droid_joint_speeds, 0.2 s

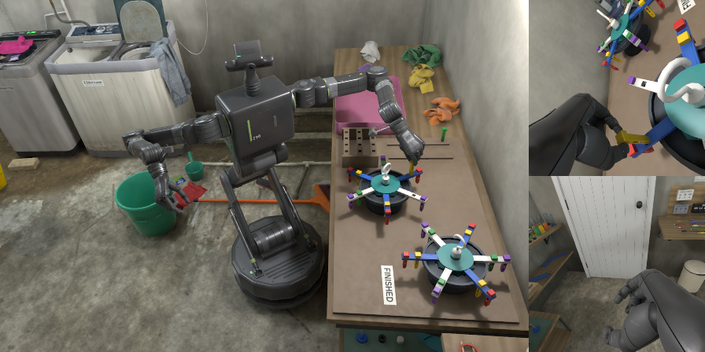R joints 110 127 -85 136 87 -58 66, 300 -436 271, 44 48 -76, 75 -66 1, 23, tips 14 20 124, 15 74 125, 7 43 74, -10 41 66, -21 40 60. L joints 90 79 -82 111 59 -70 27, 476 443 188, 2 31 -95, -100 5 -1, 7, tips 16 -31 124, 16 -60 126, 7 -45 63, -10 -43 56, -22 -42 51. Torso joints 291. Base. Camera 1473 -544 1352, -71 26 -66, 43 89 -12

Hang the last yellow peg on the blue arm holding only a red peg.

[0.00, 0.00, 0.00, 0.00, 0.00, 0.00, 0.00, 0.75, 0.000, 0.000, 0.000, 0.000, 0.000, 0.000, 0.000, 0.000, 0.000, 0.000, 0.000, 0.000, 0.000, 0.000, 0.000, -0.16, 0.03, -0.07, 0.02, -0.14, 0.18, 0.10, 1.00, 0.000, 0.000, 0.000, 0.000, 0.000, 0.000, 0.000, 0.000, 0.000, 0.000, 0.000, 0.000, 0.000, 0.000, 0.000, 0.000, 0.000, 0.000, 0.00]
